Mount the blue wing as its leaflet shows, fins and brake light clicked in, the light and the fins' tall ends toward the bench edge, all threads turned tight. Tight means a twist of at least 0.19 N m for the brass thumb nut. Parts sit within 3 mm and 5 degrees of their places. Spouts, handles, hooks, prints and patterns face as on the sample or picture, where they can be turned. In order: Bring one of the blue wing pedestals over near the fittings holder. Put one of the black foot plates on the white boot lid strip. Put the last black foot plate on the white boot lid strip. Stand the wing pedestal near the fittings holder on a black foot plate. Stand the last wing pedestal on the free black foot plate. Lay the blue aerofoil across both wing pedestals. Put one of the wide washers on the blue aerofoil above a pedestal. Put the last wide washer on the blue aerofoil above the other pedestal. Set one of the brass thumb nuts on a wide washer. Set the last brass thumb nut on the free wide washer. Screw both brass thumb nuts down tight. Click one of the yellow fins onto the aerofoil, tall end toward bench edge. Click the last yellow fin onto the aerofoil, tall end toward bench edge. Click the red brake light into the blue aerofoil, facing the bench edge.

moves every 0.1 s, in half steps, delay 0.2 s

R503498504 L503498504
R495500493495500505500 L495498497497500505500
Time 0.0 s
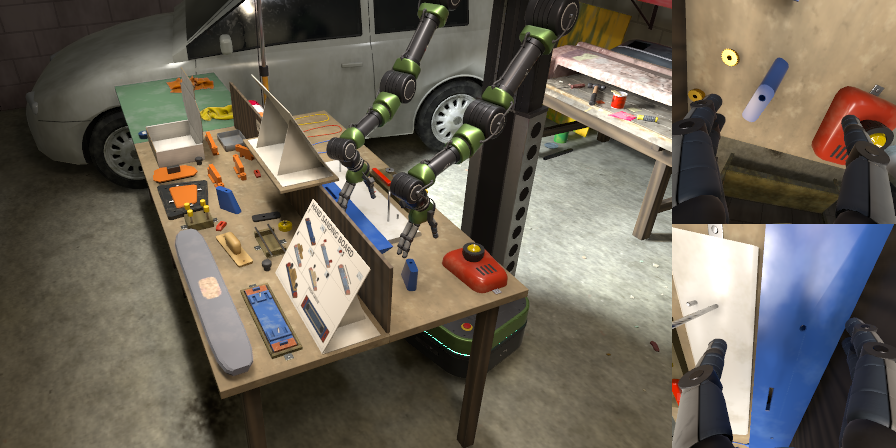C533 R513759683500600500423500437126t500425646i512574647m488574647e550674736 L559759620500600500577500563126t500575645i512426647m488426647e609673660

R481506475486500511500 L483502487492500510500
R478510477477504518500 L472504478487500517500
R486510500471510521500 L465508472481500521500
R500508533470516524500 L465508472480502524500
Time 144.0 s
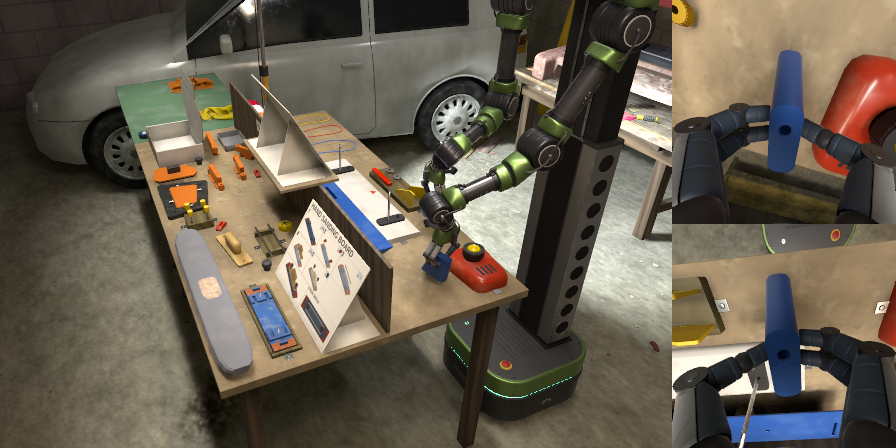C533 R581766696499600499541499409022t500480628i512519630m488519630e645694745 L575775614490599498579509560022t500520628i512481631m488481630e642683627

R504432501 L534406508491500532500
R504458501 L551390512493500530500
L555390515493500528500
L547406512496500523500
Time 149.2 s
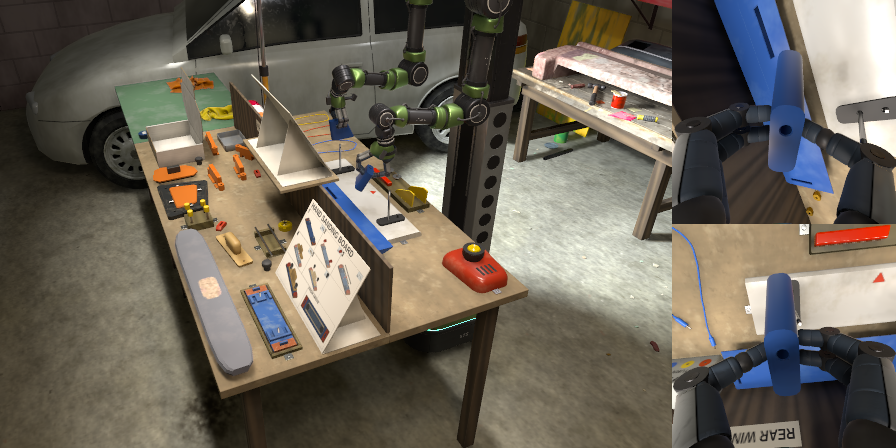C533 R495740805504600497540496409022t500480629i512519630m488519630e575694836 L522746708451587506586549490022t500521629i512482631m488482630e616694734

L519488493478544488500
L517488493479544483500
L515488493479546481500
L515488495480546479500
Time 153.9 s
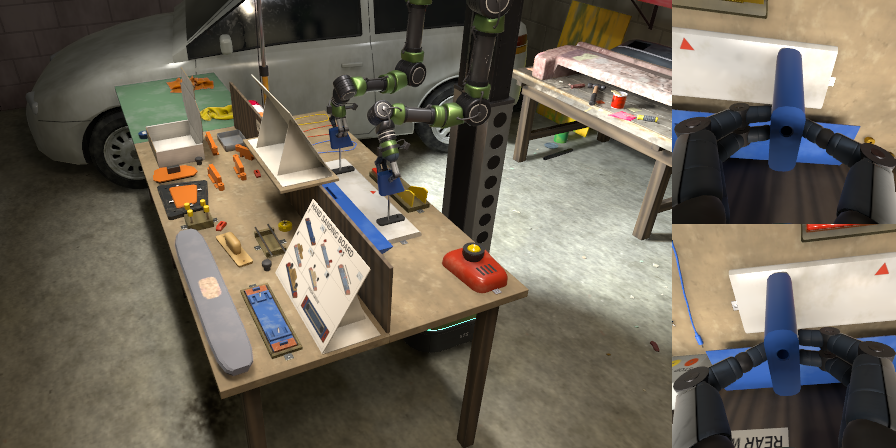C533 R496747797501600499540499409022t500480629i512519630m488519630e572694834 L540746698500600500541500409022t500521629i512482630m488482631e617694734

L502498502
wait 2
R502512502 L502512502
R502526502500500498500 L502528502
R502544502 L502544502
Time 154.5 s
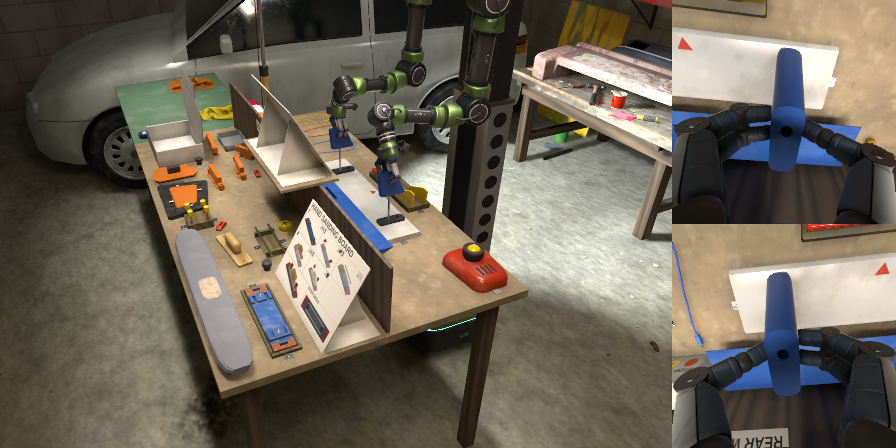C533 R496747797501600499540499409022t500480629i512519630m488519630e572694834 L540747698500600500541500409022t500521629i512482630m488482631e617694734

R502552500 L502554502
R502558500 L502558502
R502562500 L502562502498500502500
R502562502 L502562502
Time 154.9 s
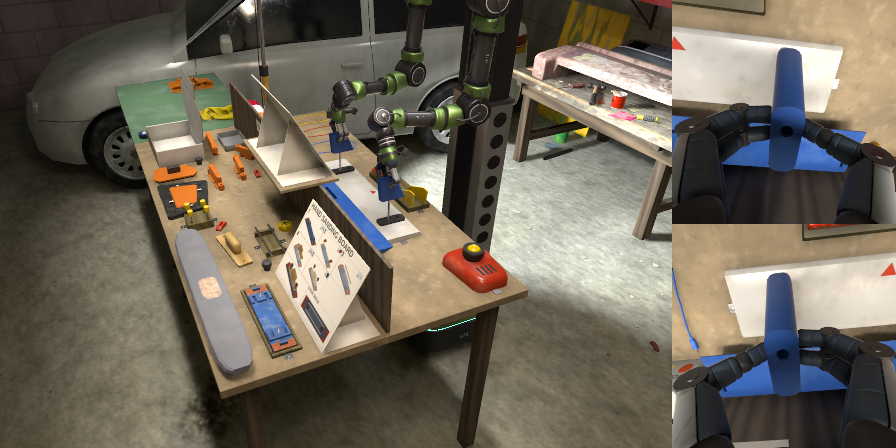C533 R497753797502600499540499409022t500480629i512519630m488519630e572694834 L540753698500600500541500409022t500521629i512482630m488482631e617694734

R502562502 L502562502
R502558502 L502558500
R502552500 L502552500
R502536500 L502536500
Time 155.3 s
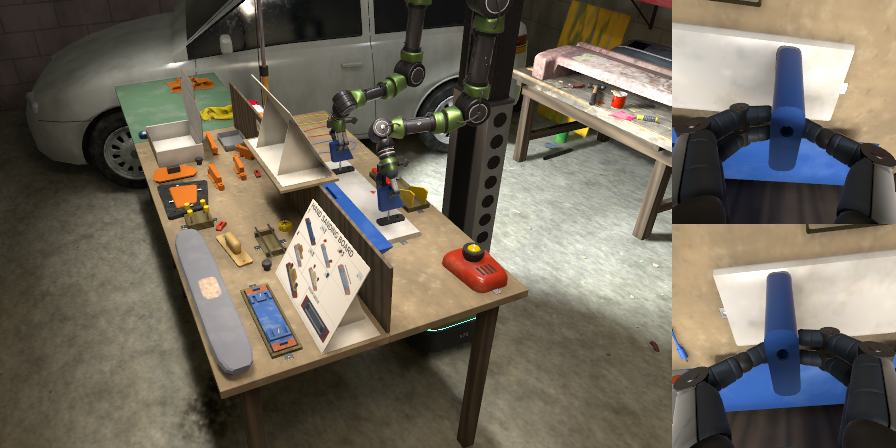C533 R497763797502600499540499409022t500480629i512519630m488519630e571694833 L540763699500600500541500409022t500521629i512482630m488482631e616694734

L502518502
R502506502
Lt500491495i500507496m500507497
hold
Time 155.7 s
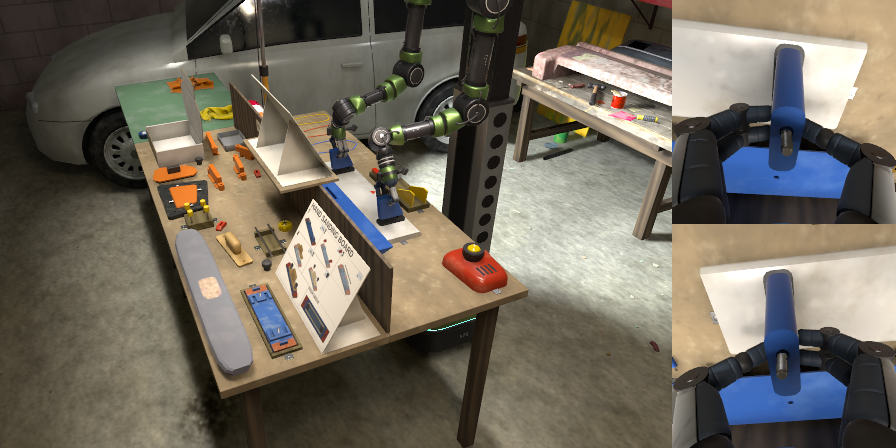C533 R496770797502600499540499409022t500480629i512519630m488519630e570694832 L540770698500600500541500409022t500521629i512482630m488482631e615694734

hold
R500500502 L502500500
R500504500 L502504500
R500508500 L502508500
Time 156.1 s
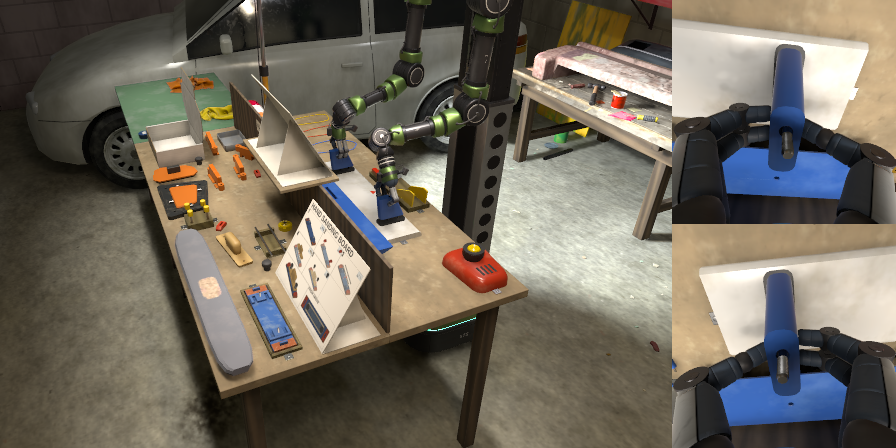C533 R497771797501600499540499409022t500480629i512519630m488519630e570694832 L540770699499600500541500409022t500521629i512482630m488482631e615694734

R502510500 L502510502
R502512502 L502512502
R502512502 L502512502
R502512502 L500512500
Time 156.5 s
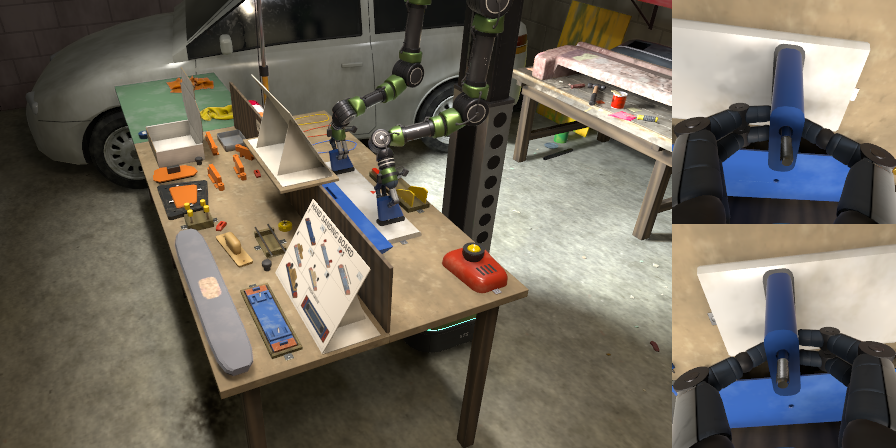C533 R496772797502600499540499409022t500480629i512519630m488519630e569694832 L540772698500600500541500409022t500521629i512482630m488482631e615694734

R502512502 L500512500
R502510502 L500510500
hold
R502498502 L502496502
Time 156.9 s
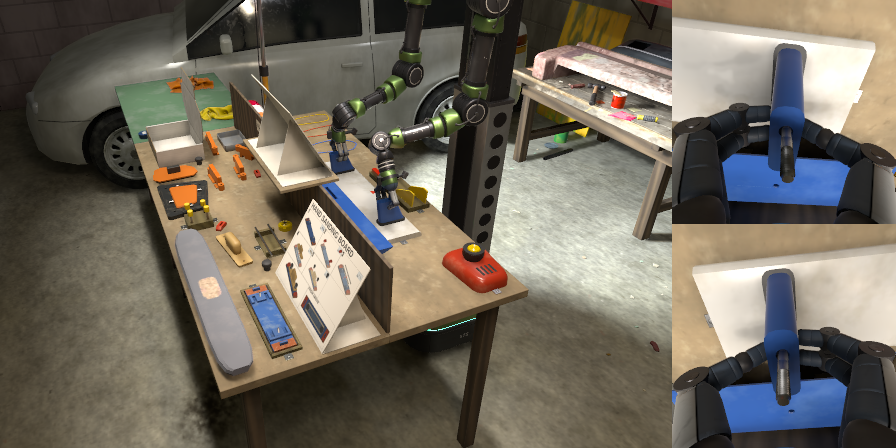C533 R497774797502600499540499409022t500480629i512519630m488519630e569694832 L540774698499600500541500409022t500521629i512482630m488482631e614694734

L502496502
hold
hold
hold
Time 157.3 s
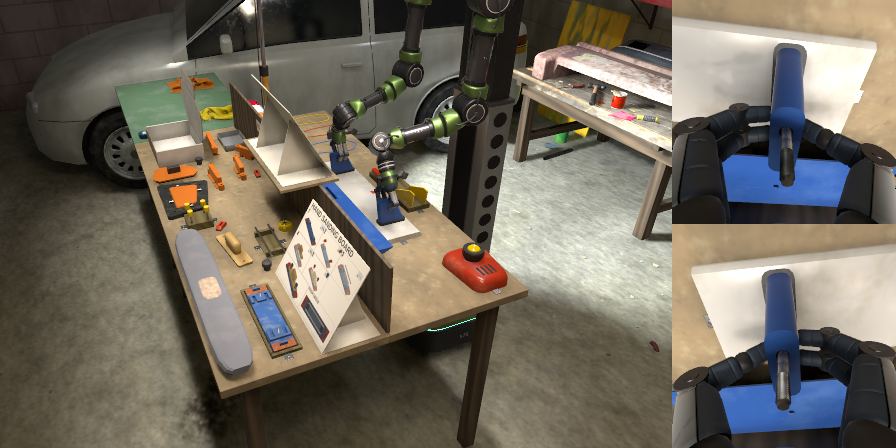C533 R497774797501600499540499409022t500480629i512519630m488519630e569694832 L540774698499600500541500409022t500521628i512482630m488482630e614694734

hold
R500498500
L502500502
L502504502
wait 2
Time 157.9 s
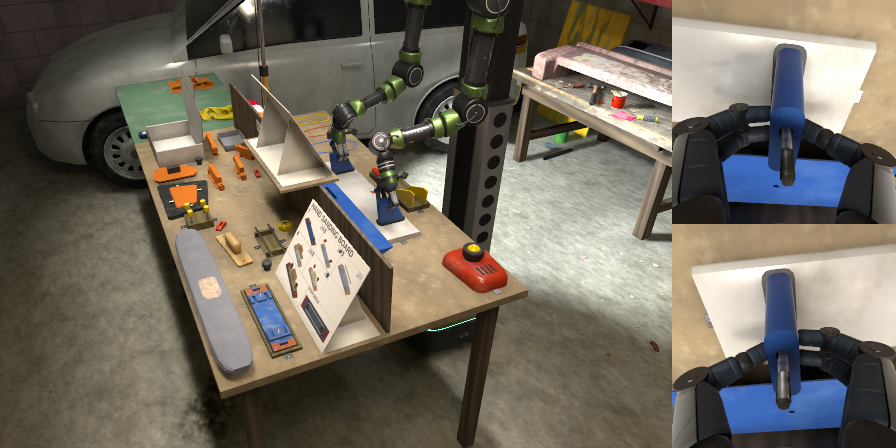C533 R496774797502600499540499409022t500480629i512519630m488519630e569694832 L540774698499600500541500409022t500521628i512482630m488482630e614694734

L502496502
hold
hold
L500498500
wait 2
Rt500505498i500495498m500495498 L502500502t500494498i500504499m500505498
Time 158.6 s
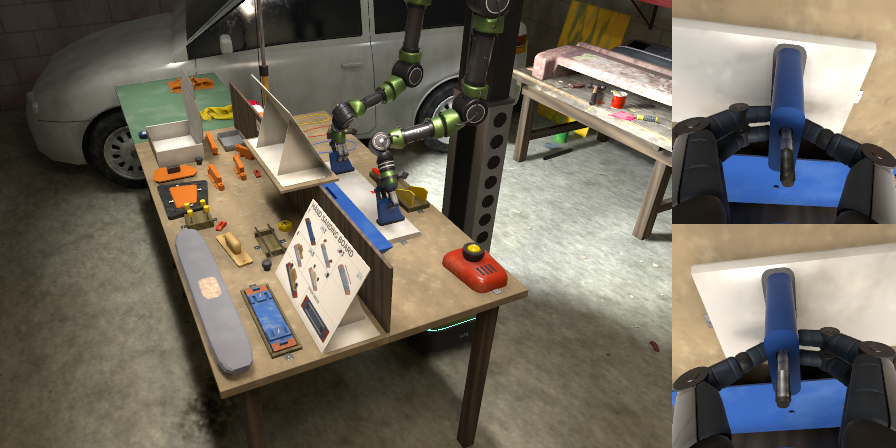C533 R496774797502600499540499409022t500480629i512519630m488519630e569694832 L540774698499600500541500409022t500521628i512482630m488482630e614694734

Rt500501500i500499500m500499500 L502498502t500499500i500501500m500501500
R502498502t500499500i500501500m500501500 Lt500501500i500499500m500499500
R502498502t500498500i500502500m500502500 Lt500502500i500498500m500498500
Rt500497500i500503500m500503500 Lt500503499i500497499m500496499
Rt500495500i500505500m500505500 Lt500505500i500494500m500493500
Rt500493500i500507500m500507500 Lt500508500i500492500m500491500
Lt500505501
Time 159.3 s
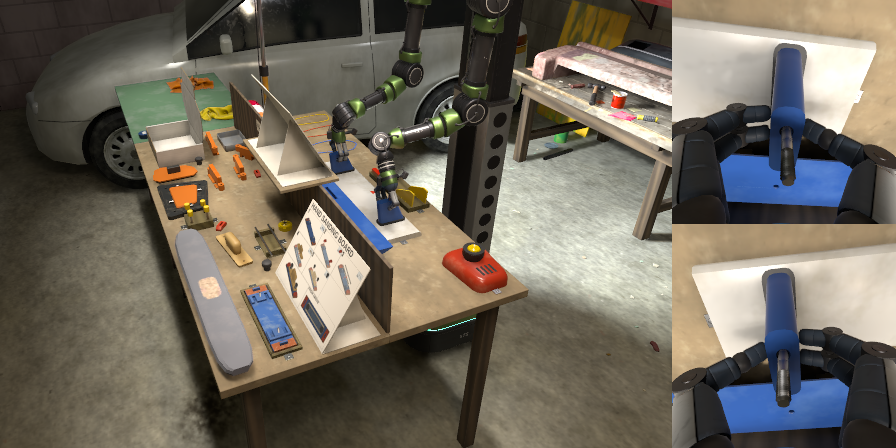C533 R496774797502600499540499409028t500477630i512522631m488522630e569694832 L540774698499600500541500409028t500524629i512479630m488479630e614694734

Lm500496500
hold
R502494500 L502494500
R502480500 L502482500
R502462500 L502462500
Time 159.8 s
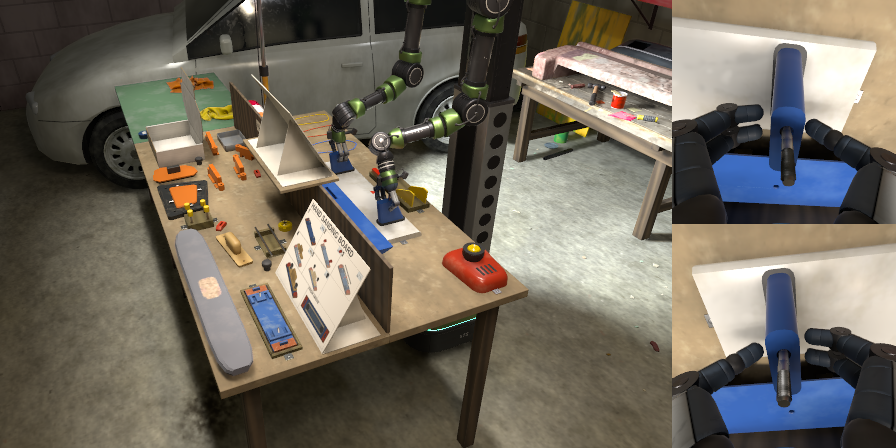C533 R496774797502600499540498409040t500471630i512528631m488528630e569694832 L540774699500600500541500409041t500530629i512472630m488471631e614694734

R502440502 L502440502
R502422502 L502422502
R502410502 L502412502
R502410502 L502410502
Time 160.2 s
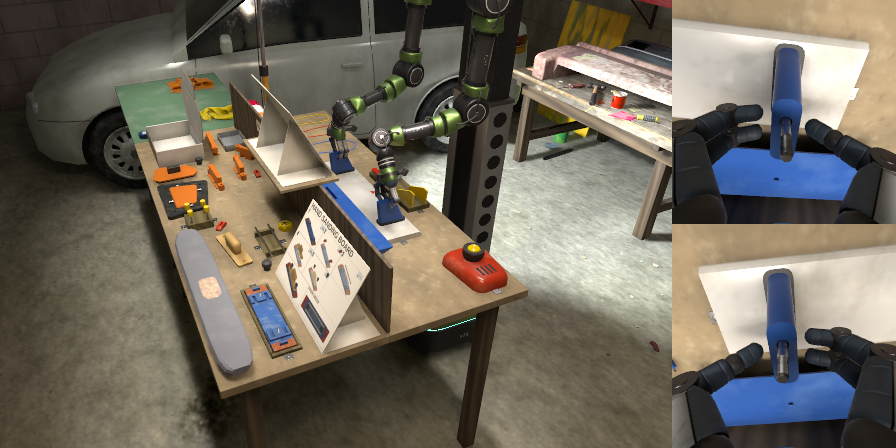C533 R496770797501600499540498409040t500471630i512528631m488528630e570694833 L540770698499600500541500409041t500530629i512472630m488471631e615694734

R502422502 L500422500
R502442502 L500440500
R500464502 L502464500
hold
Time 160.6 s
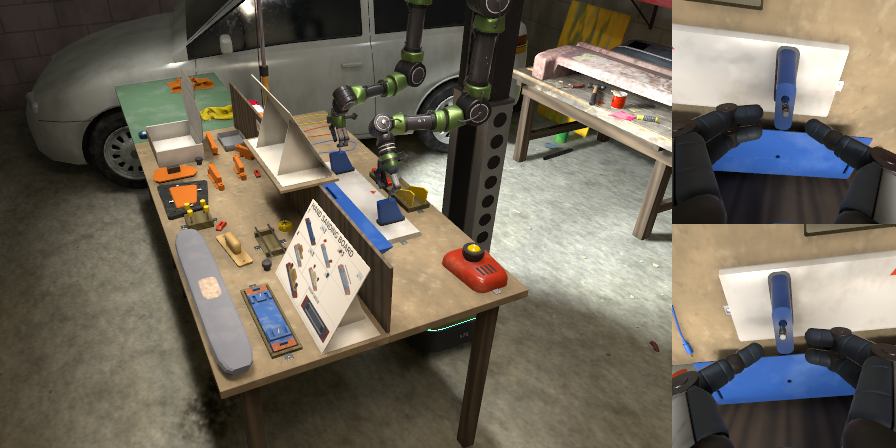C533 R496756797501600499540498409040t500471630i512528631m488528630e572694834 L540756698499600500541500409041t500530629i512472630m488471631e617694735

hold
R502498500
hold
hold
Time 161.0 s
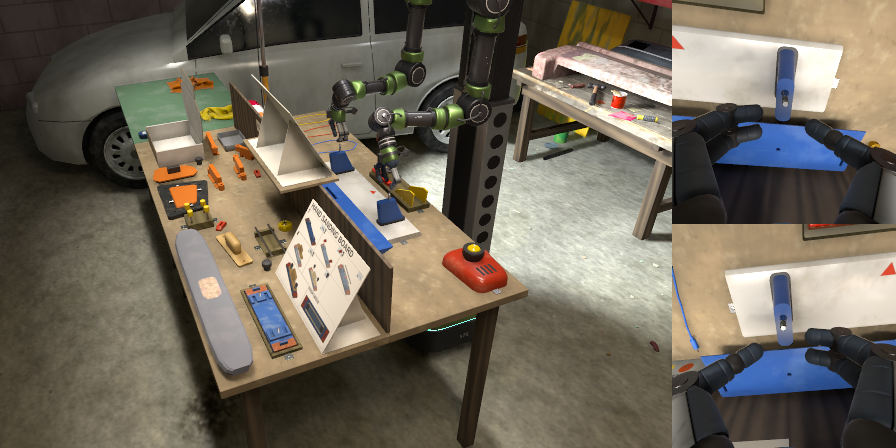C533 R496751798502600499540498409040t500471630i512528631m488528630e572694834 L540752698499600500541500409041t500530629i512472630m488471631e617694735

Lt500504504i500496504m500497504
Lt500515512i500485512m500486512
Lt500531516i500469516m500470516
Lt500536513i500461512m500462512
Lt500530505i500473506m500473506
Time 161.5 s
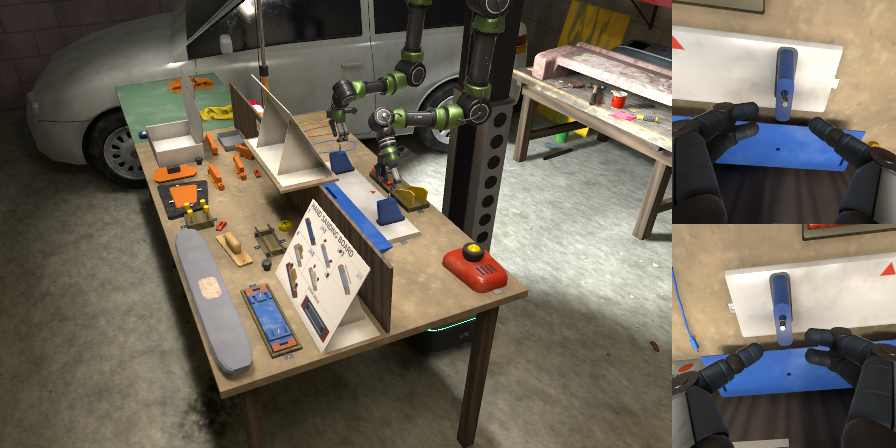C533 R496751797502600499540498409040t500471630i512528631m488528630e572694834 L540752698500600500541500409059t500539637i512463638m488463638e617694735

Lt500516500m500487501
Lt500508498i500494499m500493499
Lt500503499m500496499
Lt500502500
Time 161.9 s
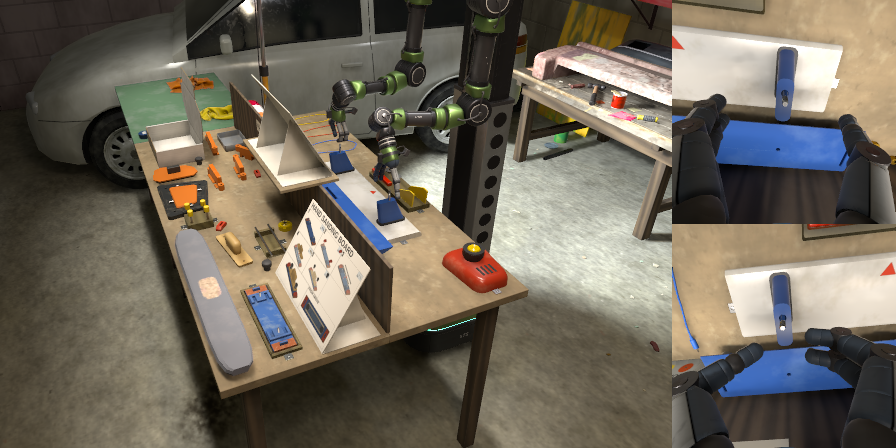C533 R496751797502600499540498409040t500471630i512528631m488528630e572694834 L540752698500600500541500409126t500573646i512430647m488430648e617694735

Rt500496503i500503503m500503503
Rt500484512i500515512m500514512 Li500499500
Rt500468517i500531517m500531517
Rt500464513i500539512m500539512
Rt500471505i500527505m500527505
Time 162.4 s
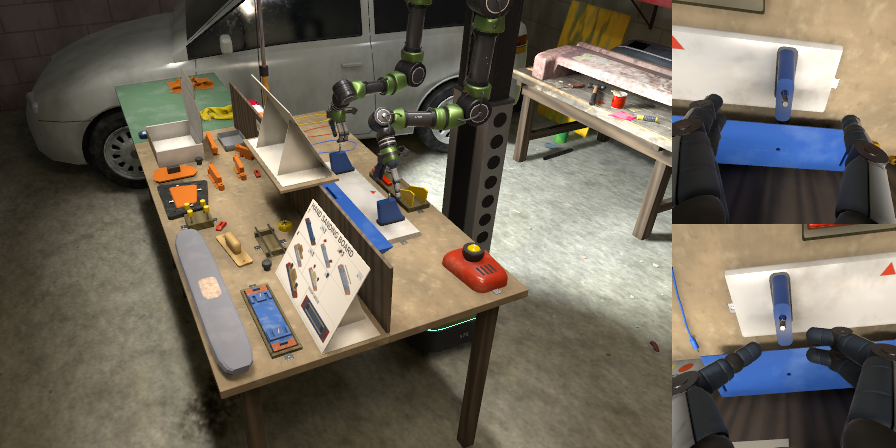C533 R496751797502600499540498409049t500466634i512533635m488532635e572694834 L540752698500600500541500409126t500576646i512426646m488427647e617694735

Ri500514500m500513501
Rt500492498i500507499m500507499
Rt500497499
hold
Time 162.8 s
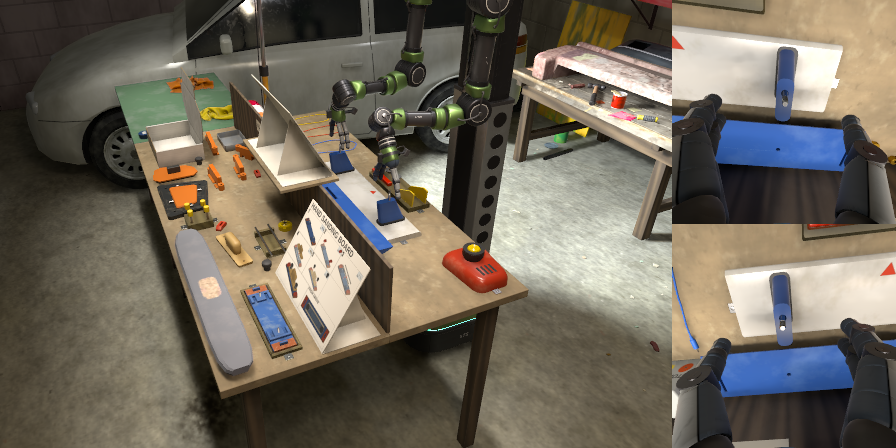C533 R496751797502600499540498409124t500428646i512570647m488569647e572694834 L540752698500600500541500409126t500575646i512426646m488427647e617694735

R502504502t500499500e498506498 L500506502e498506500
R502518502m500501500e498520498 L500518502e498520500
R502532502e498534498 L500532502e500534500
R502538500e498540498 L502538502e500540500
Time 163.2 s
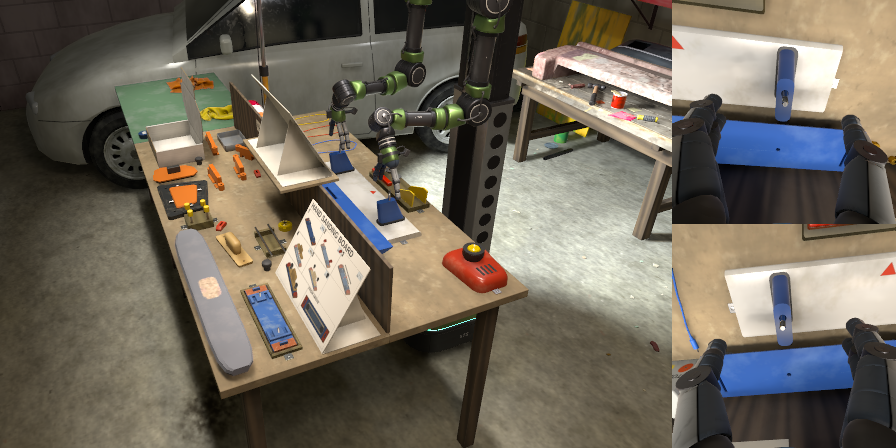C533 R496752797502600499540498409126t500425645i512574646m488573646e572694834 L540752698500600500541500409126t500575646i512426646m488427647e617694735

R500530500e498534498 L502530500e500534500
hold
hold
R502502502
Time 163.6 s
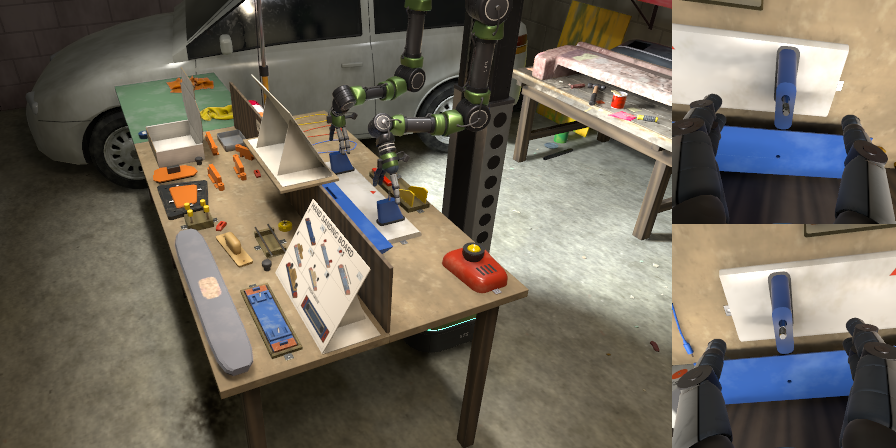C533 R496757797502600499540498409126t500425645i512574646m488574646e572700834 L540758698500600500541500409126t500575646i512426646m488427647e617700735

L502500502
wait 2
R495500505500516502500t500505500i500495500m500495500 L499500492500486500500t500496500i500505500m500504500
R488502510500532502500t500513500i500487500m500487500 L497502484498468500500t500488500i500513500m500512500
R478504516497554509500 L495504470497446505500
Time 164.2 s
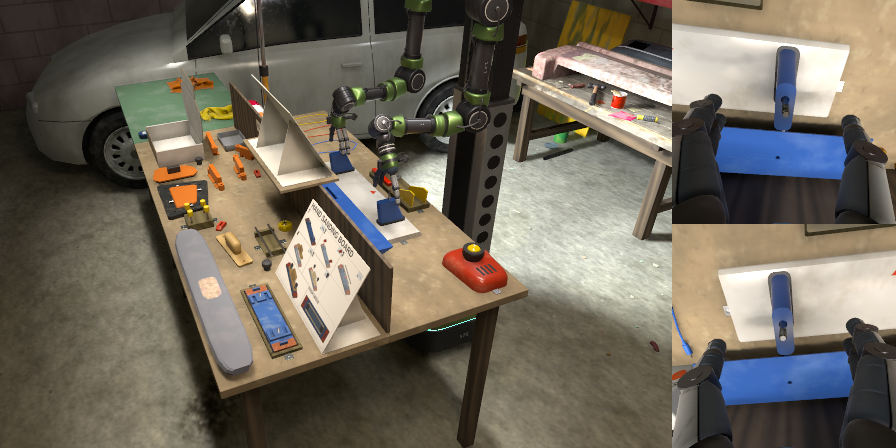C533 R496758797502600499540498409126t500425645i512574646m488574646e572701834 L540758698500600500541500409126t500575646i512426646m488427647e617701735

R473506519493568516500t500512500i500489500m500489500 L495506462493430509500t500490500i500511500m500511500
R472506523488578524500t500512500i500488500m500488500 L495508458491422518500t500490500i500511500m500511500
R472508525483580529500t500512500i500488500m500488500 L497508458488418526500t500489500i500512500m500511500
R472508525479582532500t500512500i500488500m500488500 L499508458486418535500t500490500i500512500m500511500
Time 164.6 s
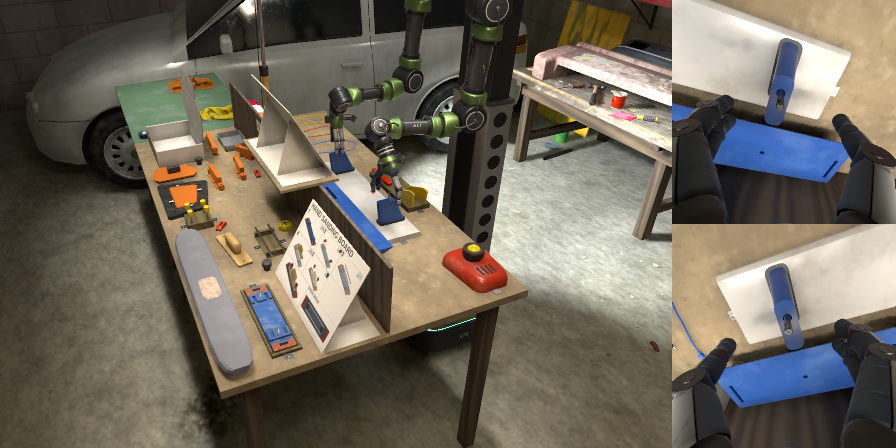C533 R493759799497600498518498402106t500438646i512561647m488561647e569701832 L539759695498600498562500421107t500563646i512439647m488439647e613701733

R472508525475582533500t500511500i500488500m500488500 L499506458486418539500t500490500i500512500m500511500
R470506526474582527500t500512500i500488500m500488500 L497506458490418538500t500490500i500512500m500511500
R468506526474582523500t500512500i500488500m500488500 L494508456496418537500t500490500i500512500m500511500
R464506525472582515500t500512500i500488500m500488500 L494508454502418534500t500490500i500512500m500511500
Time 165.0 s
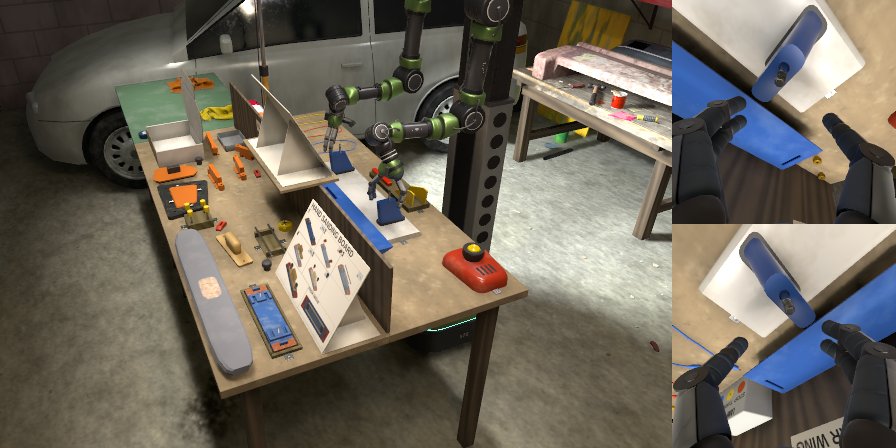C533 R488760803479597492474487404078t500452646i512547647m488547647e570701833 L538760687484598487589509456082t500552646i512453647m488452647e612700732

R464508525471584511500t500501500i500499500m500499500 L494508454505418532500t500489500i500510500m500512500
R464508525470582505500t500506499i500495499m500495499 L494508454511420529500t500489500i500505500m500505500
R466508524470582501500t500502500i500499500m500499500 L494508454515420526500t500495500i500504500m500505500
R466508526471582495500t500508499i500494500m500494500 L492506453520420523500i500501500m500501500
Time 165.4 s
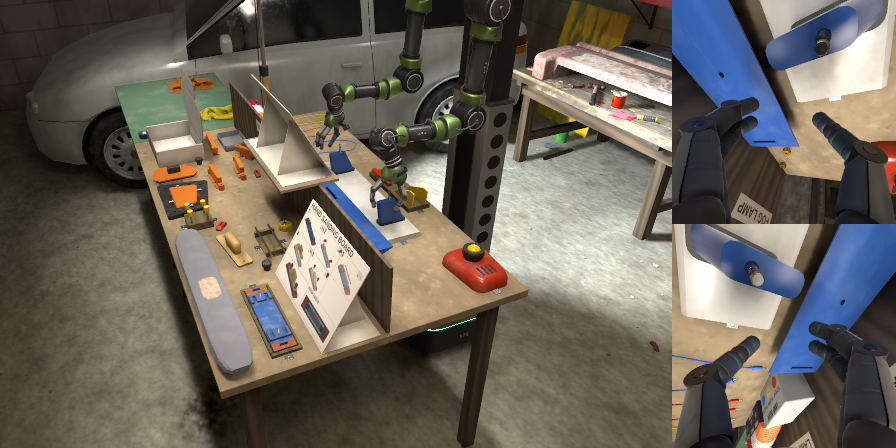C533 R482761807465593491437469428053t500464646i512535647m488535647e570701834 L536762680473594477596527499057t500539646i512466647m488465647e612700731

R464506525470582493500t500502500i500497500m500497500 L492506453524420520500t500496499i500505499m500506499
R464506525472580489500t500504500i500497500m500497500 L491506451525420518500t500498500i500501500m500501500
R464508525471580487500t500509498i500493499m500493499 L492508453527420516500t500493498i500504499m500505499
R462506525473580482500t500503500i500498500m500498500 L491506451530420511500t500499500i500499500m500499500
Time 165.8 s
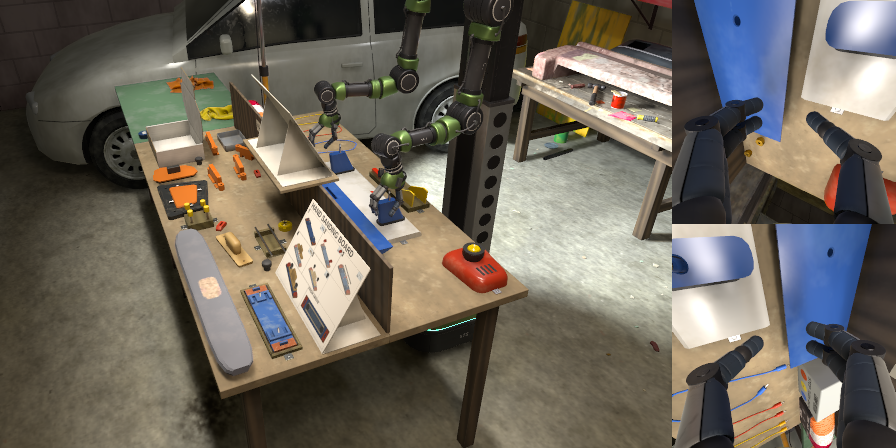C533 R476763810462592493413461469045t500469645i512532647m488532646e565700833 L535763672472592474582537543047t500534646i512470647m488469647e608700727

R462506527474580478500t500498500i500500501m500500501 L491506451534420508500
R464506525477578472500t500495501i500502500 L491504451537420502500
R464506525480578465500t500496501i500502500m500502500 L492506453540420495500m500499500
R463506523483578458500i500501500 L492504453543422489500
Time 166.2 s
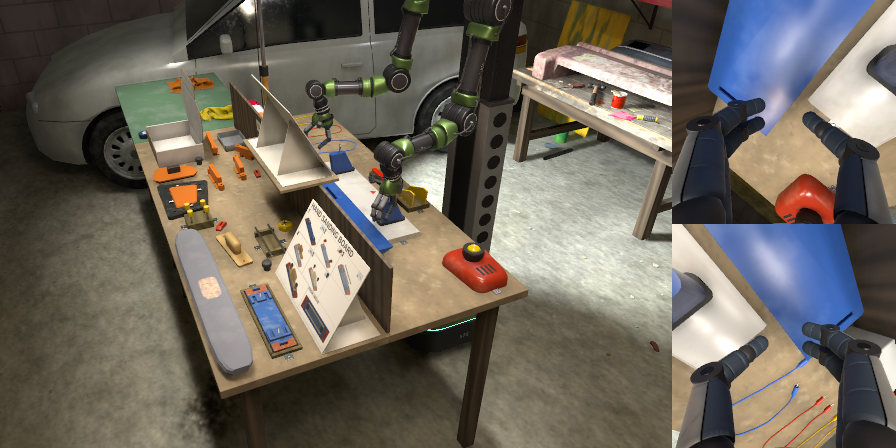C533 R470764814467594495406468516038t500473645i512528646m488528646e557699833 L533764665477594477552532579042t500530645i512471646m488471646e602698720

R461504523486576456500 L492506453544424482500
R463504523490576453500 L492504453543424478500
R464504525494578454500 L492504455541422477500
R464506525495580460500 L492504455535418480500
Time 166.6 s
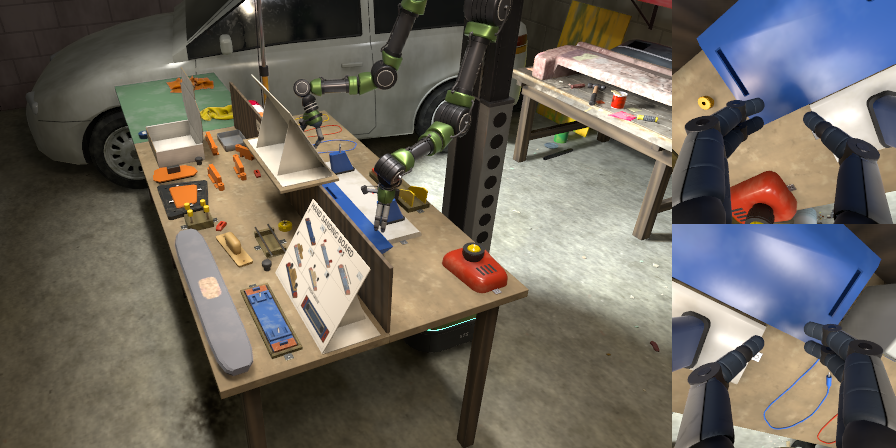C533 R464766818486599495418491557044t500469646i512530647m488530646e543695835 L532766657488599491513510599043t500531646i512470646m488470647e594693707

R464506527497584468500 L492504453528416483500
R464506527497588480500 L494506452519412491500
R464506527496590489500 L495506450511410496500
R464506527495592495500 L496506452506408499500
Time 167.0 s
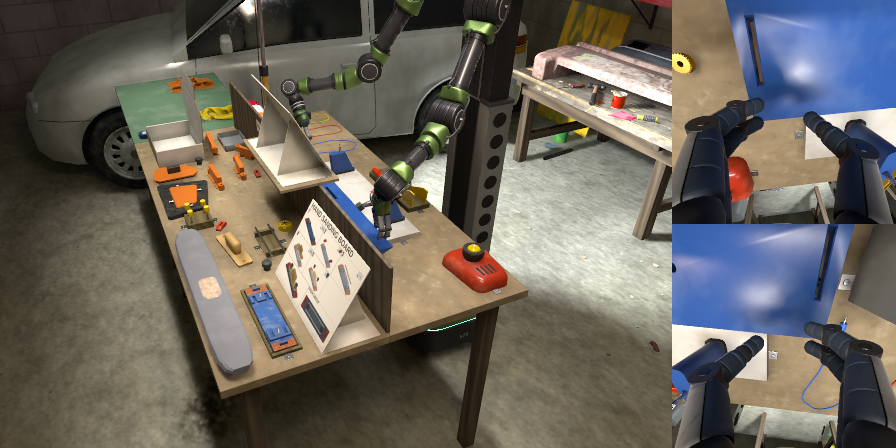C533 R458767821507600494450509586044t500469646i512530647m488530646e529689838 L530767650500600510469491595043t500531646i512470646m488470647e586684692

R464506529496592499500 L495506450502408502500
R462508529496594499500 L494508452502408502500
R462508529496594501500 L493508450503408504500
R462508527496594501500 L491508451503408504500
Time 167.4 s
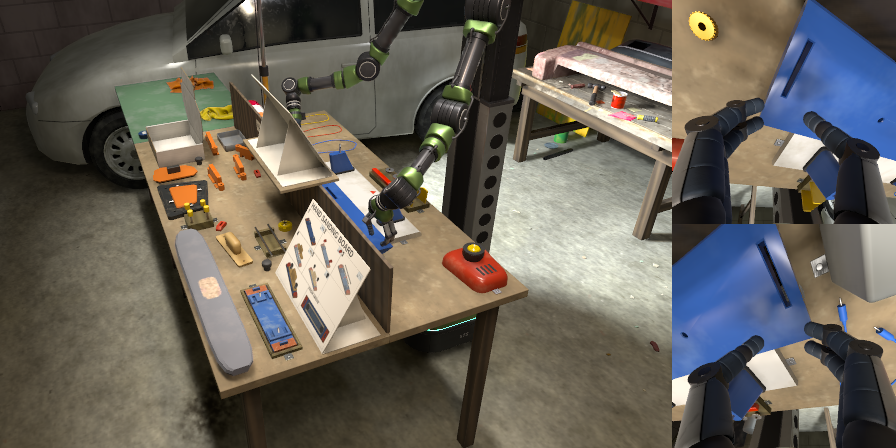C533 R452768825508599487499513599044t500469646i512530647m488530646e530689841 L529768642496599514427487567043t500531646i512470646m488470647e589683689

R464508527496592501500 L493508450501408504500
R464508527496590501500 L494506452501410504500
R468510524496586503500 L494508456501414504500
R473520519496568503500 L496518464499432504500
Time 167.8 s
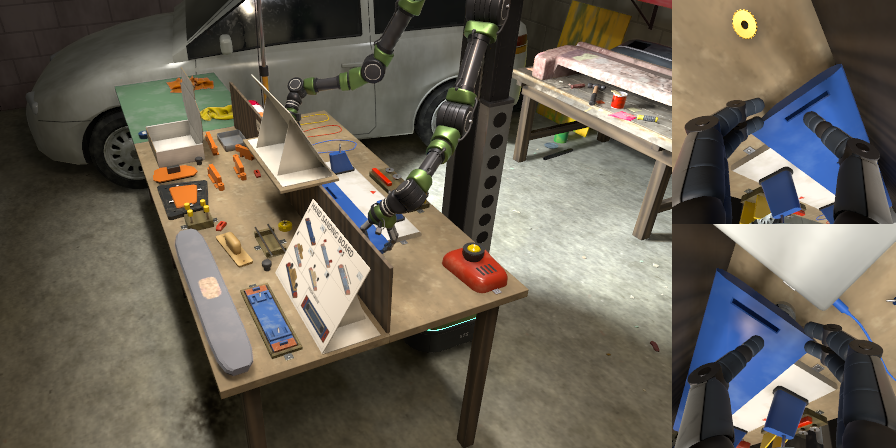C533 R446770830501599483549514586044t500469646i512530647m488530646e536692842 L527770634488599512404486523043t500531646i512470646m488470647e593686692

R482530513498548502500 L496530476498452502500
R491526508500526502500 L498526488498472500500
L499516496
R500504502500504502500
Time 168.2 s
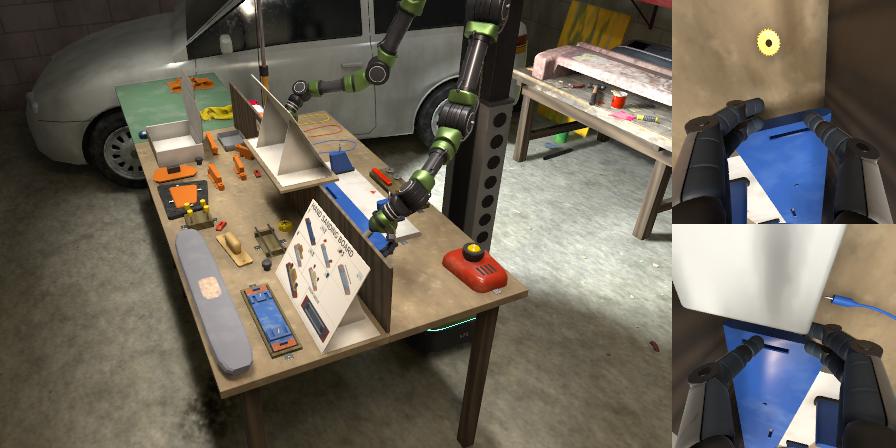C533 R441773833493598482579516560044t500469646i512530647m488530646e540694841 L526773627483598507403484482043t500531646i512470646m488470647e595688695

R502500502
hold
hold
R502516502 L502504500
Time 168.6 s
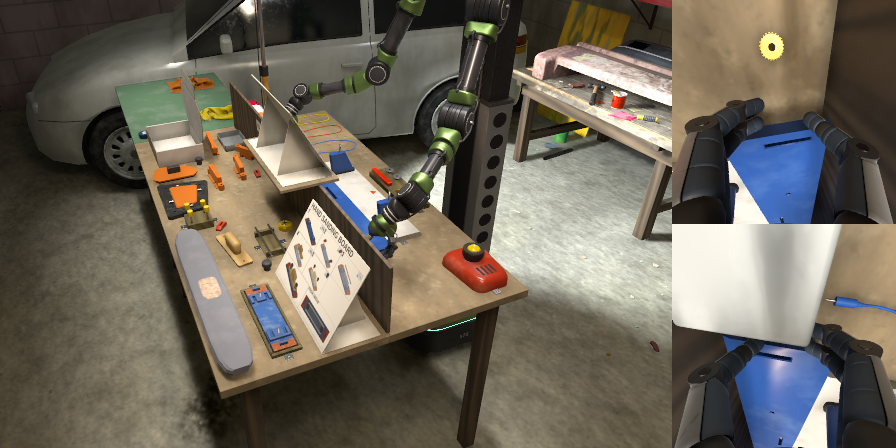C533 R440775833492598483582516555044t500469646i512530647m488530646e540694841 L526775626483598505404484477043t500531646i512470646m488470647e595688695

R502534500 L500508500
R502548500 L500512500
R502550498 L502514502
R505538493 L502514502
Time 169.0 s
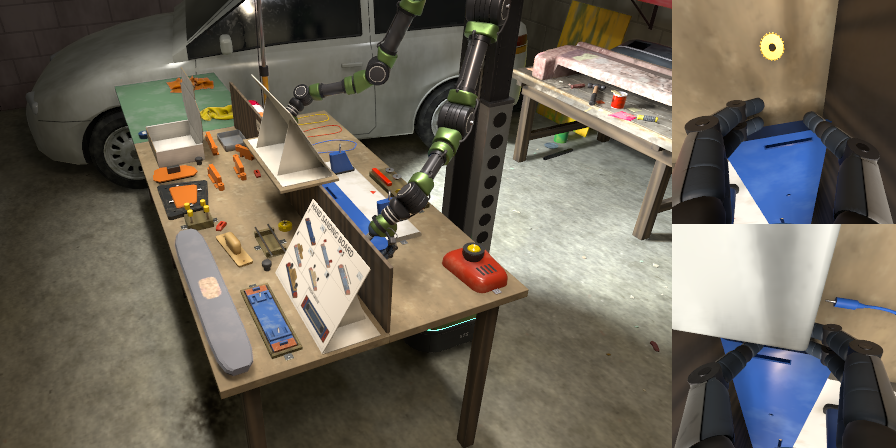C533 R440777833492598483582516555044t500469646i512530647m488530646e539694841 L526776626483598505404484477043t500531646i512470646m488470647e594688695

R510524486 L502516502
R511508480 L502514502500500502500
R512502478 L502516502
R516500475 L502516502
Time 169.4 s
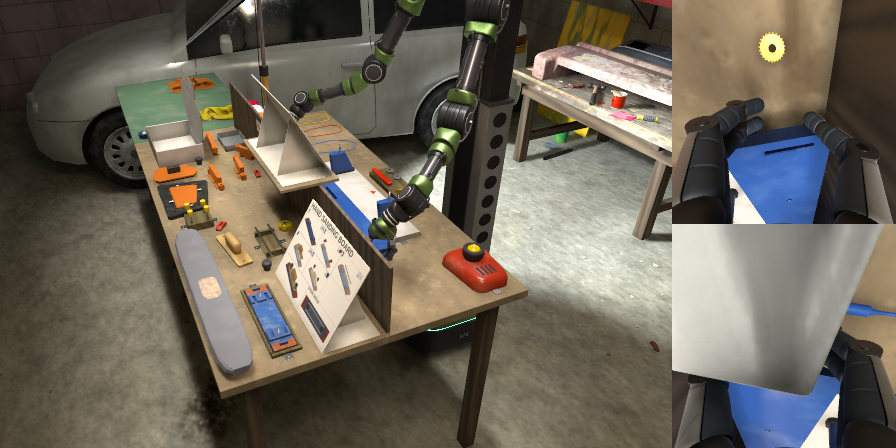C533 R440784832492598483582516555044t500469646i512530647m488530646e536692841 L526778626483598505404484477043t500531646i512470646m488470647e593687693

R516500473 L502516500
R509500480 L504516499
R498500490 L504516499
R484500491 L504514497
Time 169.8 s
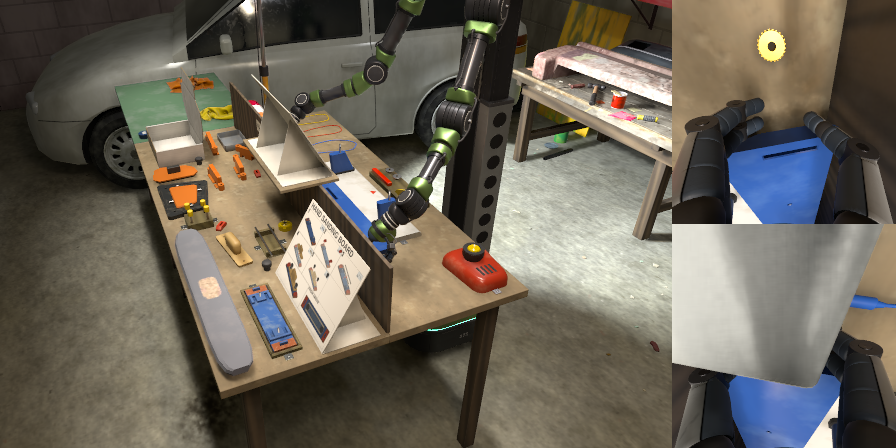C533 R441784830491598483582517554043t500470645i512530647m488530646e538693840 L525781627482598505404484477043t500531646i512470646m488470647e592686691

R472500491t500498500 L502512500
R474498492
R483498495t500497500 L500504502
hold
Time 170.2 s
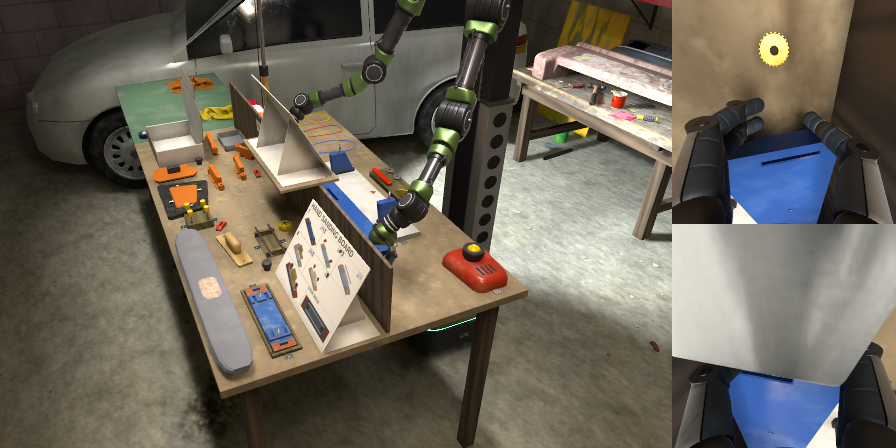C533 R440784829491598483582517555042t500470645i512530647m488530646e534692840 L526783626482598505404483477043t500531646i512470646m488470647e591684689

hold
Rt500501500
hold
hold
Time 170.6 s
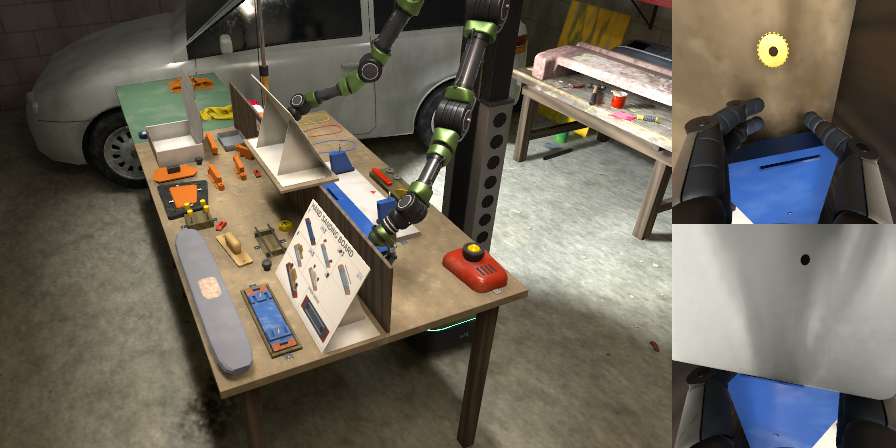C533 R437784828492598483582516555045t500468645i512530647m488530646e532690840 L526784626482598505404484477043t500531646i512470646m488470647e590683688

R497498496 L502498512
R495498495 L499498520
R498498490500498500500 L499498527500498500500
R504498487 L496496525
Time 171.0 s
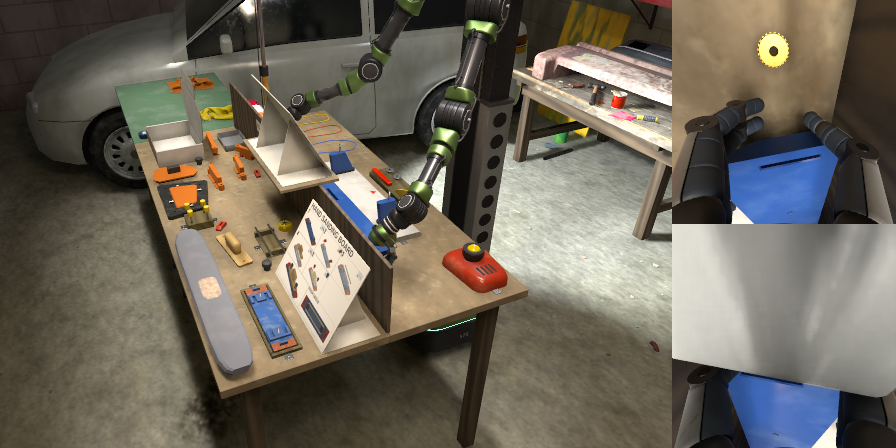C533 R437784828492598483582516555044t500469645i512530647m488530646e531690840 L526784626482598505404484477043t500531646i512470646m488470647e591683688

R507498484 L496496521
R509498484 L495498519500500500500
R509498484t500498500 L495498519t500501500
Lt500502500
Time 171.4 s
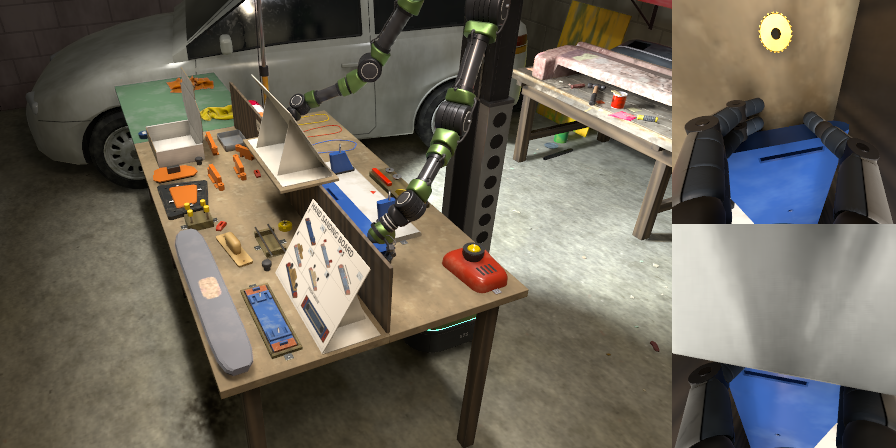C533 R436784827492598483582516555042t500470645i512530647m488530646e531690840 L525784630482598505404484476043t500530646i512470646m488470647e592687693

Rt500496501 Lt500503500
Rm500499500 Lt500504500
Rt500495501 Lm500501500
Rt500495501 Lt500505500
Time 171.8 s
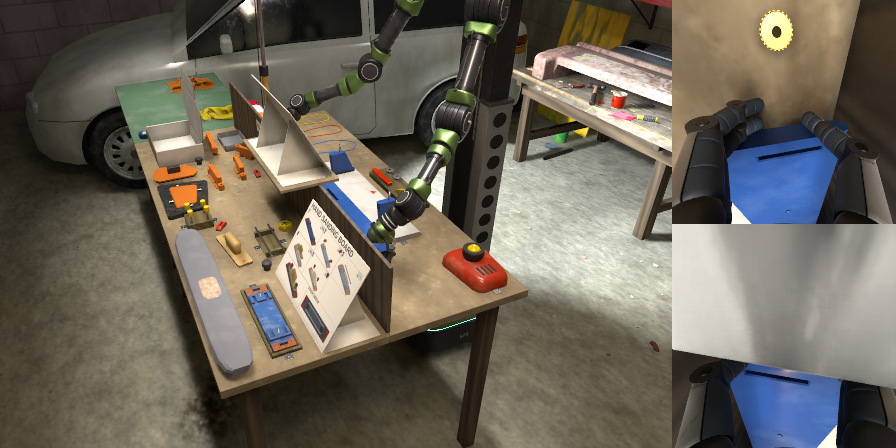C533 R436784826491598484582516554042t500471645i512530647m488531646e531690840 L525784630482598504405484474042t500529645i512470646m488469647e593687694

R512492488t500494500 L497492517
R514480487 L497480517
R514456487m500499500 L499458518t500505500
R519430491t500495500 L503434520
R525406494t500495501 L508410525
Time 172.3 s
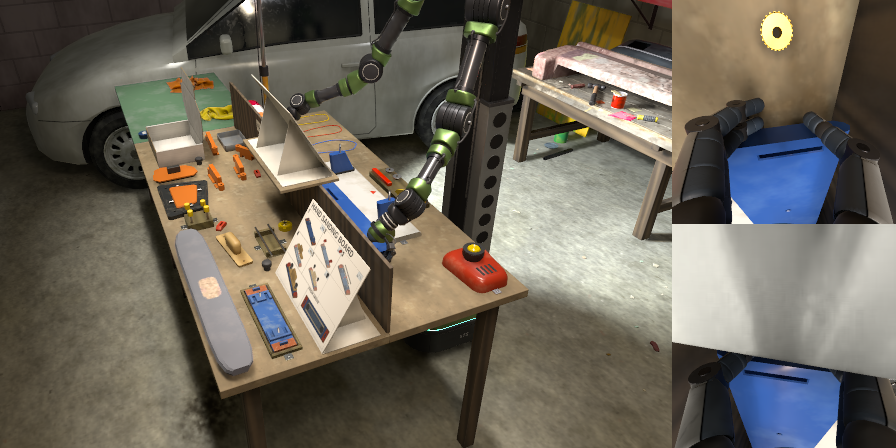C533 R436783826491598484582516554043t500470645i512530647m488530647e532691839 L525783630482598504405484474043t500530645i512470646m488470647e593688695

R532392498500496498500 L513394528
R542388507t500495501 L522390535t500504501
R554394517 L530394544
R561412524500496498500 L535410551502508500500t500504501
